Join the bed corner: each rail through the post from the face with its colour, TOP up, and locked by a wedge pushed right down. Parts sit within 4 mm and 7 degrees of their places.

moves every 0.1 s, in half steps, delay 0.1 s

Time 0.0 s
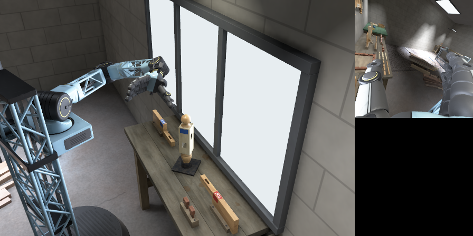C532 R467670559491507401405469506152t500408676i530590678m500590678r470590678e390703699

hold
R500496500
R500488500e500488500
R500476500e500476500
R500464500e500464500
R500454500e501456498
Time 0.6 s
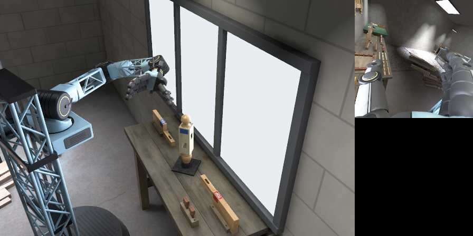C532 R467667559491507401405469506152t500408676i530590678m500590678r470590678e390700699

R500446500e503450500
R500450497e503452500
R501456498e500458500
R500458500e500458500
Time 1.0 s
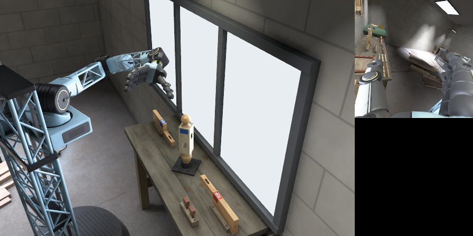C532 R467657559491508401405469506152t500408676i530590678m500590678r470590678e390691699

R500462500e498462499
R500458500e500458500
R500458500e500458500
R500460500e500460500
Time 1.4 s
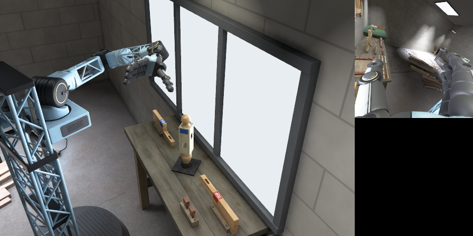C532 R467649559491507401405469506152t500408676i530590678m500590678r470590678e390682699

R498462499e500464500
R500462500e500464500
R500464500e500464500
R500464500e500464500
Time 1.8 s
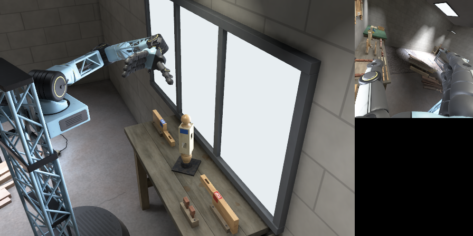C532 R467641559491507401405469506152t500408676i530590678m500590678r470590678e390674699

R500466500e500466500
R500468500e501468498
R500466500e500464497
R500458500e501456498
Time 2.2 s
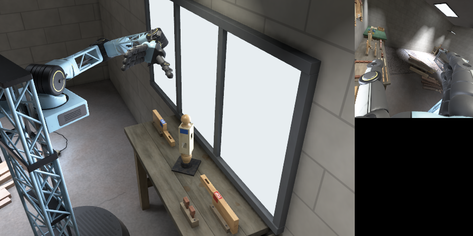C532 R467634559491507401405469506152t500408676i530590678m500590678r470590678e390667699

R500458497e500456500
R501466498e498464499
R500478500e498476499
Re497488500
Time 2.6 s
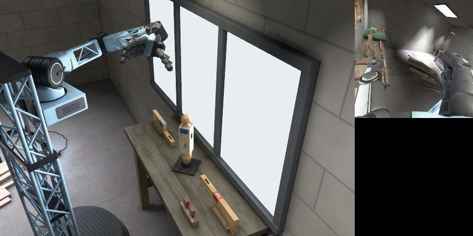C532 R467626559491507401405469506152t500408676i530590678m500590678r470590678e390659699

hold
hold
hold
hold
